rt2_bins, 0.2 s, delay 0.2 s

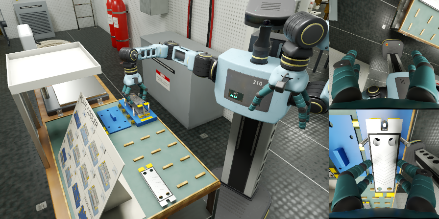R 294 -482 97, 5 15 -99, -94 34 0, 51, tips 19 -33 131, 19 34 131, -19 34 131, -19 -33 131. L 372 175 341, 0 0 -100, 0 -100 0, 112, tips 19 66 131, 19 -66 131, -19 -66 131, -19 66 131. Base. Camera 969 270 710, -63 -53 -56, -63 77 -2

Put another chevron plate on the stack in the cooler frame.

0 128 128 121 114 132 128 173 128 128 128 128 128 128 128 128 128 128 128 128 128 128 128 128 128 128 0 128 128 128 128 128 128 128 128 128 128 128 128 128 128 128
